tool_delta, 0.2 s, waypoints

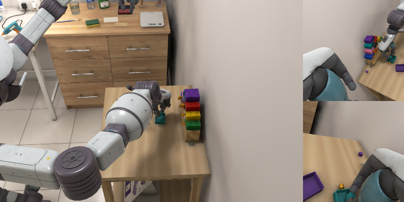R 36 978 954, 0 100 0, 65 0 76, 2, tips 21 42 153, 24 74 155, 9 55 82. L -119 626 1298, 0 100 0, -84 0 55, 12, tips 21 -36 153, 23 -81 155, 9 -54 93. Base. Camera 1834, 0 69 72, 100 1 0

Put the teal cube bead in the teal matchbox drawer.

R499499511500500500498t501506498i501494498m500500500 L500500500500500501501t500500500i500500500m500500499 B500500500
